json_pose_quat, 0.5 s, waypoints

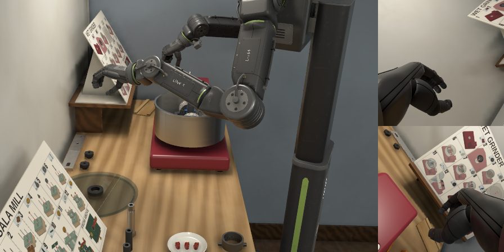R 503 -170 241, 12 -16 -98, 86 52 2, 20, tips 12 16 104, 13 62 105, 5 36 62, -8 34 56, -18 33 50. L 501 310 303, 57 0 -82, -82 0 -57, 22, tips 12 -22 104, 18 -57 106, 3 -57 106, -11 -58 102, -23 -59 92. Base. Camera -246 1483 795, 34 -85 -40, -92 -39 5
{"right": {"position": [0.503, -0.170, 0.241], "rotation": [0.092, 0.490, 0.866, -0.042], "gripper": 0.020, "thumb": [0.012, 0.016, 0.104], "index": [0.013, 0.062, 0.105], "middle": [0.005, 0.036, 0.062], "ring": [-0.008, 0.034, 0.056], "little": [-0.018, 0.033, 0.050]}, "left": {"position": [0.501, 0.310, 0.303], "rotation": [0.214, -0.674, 0.674, -0.212], "gripper": 0.022, "thumb": [0.012, -0.022, 0.104], "index": [0.018, -0.057, 0.106], "middle": [0.003, -0.057, 0.106], "ring": [-0.011, -0.058, 0.102], "little": [-0.023, -0.059, 0.092]}, "base": [0.000, 0.000, 0.000]}

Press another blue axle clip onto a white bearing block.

{"right": {"position": [0.504, -0.353, 0.129], "rotation": [0.091, 0.482, 0.870, -0.051], "thumb": [0.013, 0.016, 0.104], "middle": [0.005, 0.036, 0.063], "ring": [-0.009, 0.034, 0.056]}, "left": {"index": [0.018, -0.056, 0.106]}}
